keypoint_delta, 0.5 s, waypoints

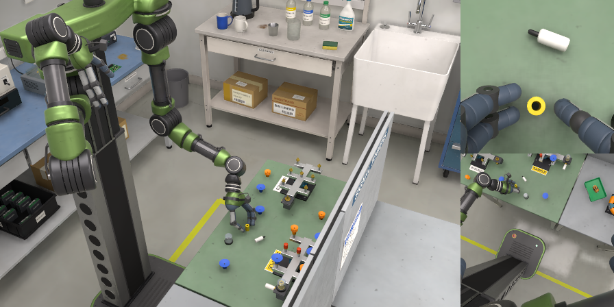R -369 680 1213, 39 92 5, 1 5 -100, 126, tips 0 -75 146, 12 74 147, -12 74 147. L 18 1410 1387, 38 86 -35, -68 0 -73, 29, tips 0 24 145, 12 -23 147, -12 -23 146. Base. Camera 2285, -2 61 80, 100 3 0

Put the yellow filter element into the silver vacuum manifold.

R500500500500500500500500500 L500500500509500509492500491t500492500i500507500m500506500 B500500500
